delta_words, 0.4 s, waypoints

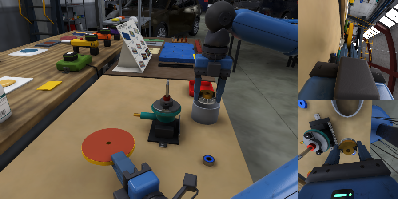R 180 268 568, -1 100 0, 99 1 -16, 55. L -60 321 343, -51 0 86, 0 -100 0, 10. Base. Camera 416, 1 44 90, 100 -1 0

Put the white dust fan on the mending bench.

R right 13 down 79 near 3 close 10 L up 1 tipaway 0 close 10 B500500500
